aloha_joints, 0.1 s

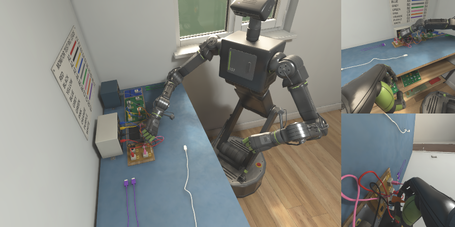R joints 46 31 -51 82 22 -41 -29, 672 -192 72, 67 -40 -63, 51 86 -1, 4, tips 17 33 107, 19 59 109, 7 46 63, -10 43 56, -22 41 51. L joints 6 40 14 115 85 -95 -3, 362 260 136, -29 -41 -86, -82 57 0, 15, tips 17 -26 107, 17 -68 108, 7 -44 74, -10 -40 66, -21 -39 60. Torso joints 426. Base. Camera 1031 528 898, -47 -60 -65, -74 67 -9
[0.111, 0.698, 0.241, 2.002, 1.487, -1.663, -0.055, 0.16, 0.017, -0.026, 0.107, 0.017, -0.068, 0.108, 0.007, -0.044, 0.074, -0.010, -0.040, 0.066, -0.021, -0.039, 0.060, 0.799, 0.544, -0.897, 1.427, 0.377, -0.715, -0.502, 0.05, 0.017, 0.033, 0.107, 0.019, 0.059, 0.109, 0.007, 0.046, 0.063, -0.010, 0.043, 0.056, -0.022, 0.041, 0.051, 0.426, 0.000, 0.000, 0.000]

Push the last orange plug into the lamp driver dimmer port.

[0.110, 0.698, 0.242, 2.002, 1.488, -1.663, -0.055, 0.16, 0.017, -0.025, 0.107, 0.018, -0.068, 0.108, 0.007, -0.044, 0.073, -0.010, -0.040, 0.066, -0.021, -0.039, 0.060, 0.799, 0.530, -0.906, 1.360, 0.385, -0.655, -0.523, 0.00, 0.020, 0.056, 0.092, 0.023, 0.036, 0.092, 0.007, 0.046, 0.063, -0.010, 0.043, 0.056, -0.022, 0.041, 0.051, 0.426, 0.000, 0.000, 0.000]
